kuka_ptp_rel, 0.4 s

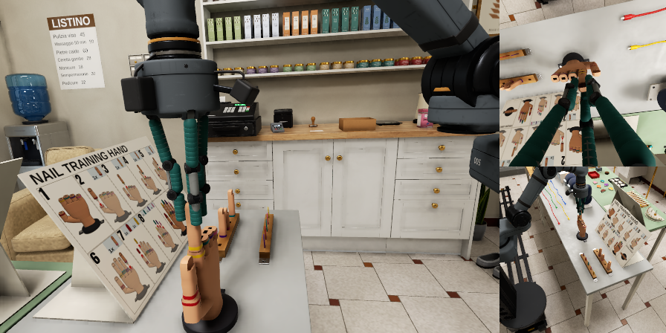R joints -17 -10 40 76 -21 76 -37, 599 238 972, -1 0 -100, -67 74 0, 18. Torso joints 760. Base. Camera 409 575 1127, 28 -93 -24, -96 -28 -4

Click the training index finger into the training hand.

PTP_REL {A1 0.00, A2 -0.01, A3 1.04, A4 0.36, A5 0.57, A6 -1.62, A7 0.57}
GRIP(9.0)
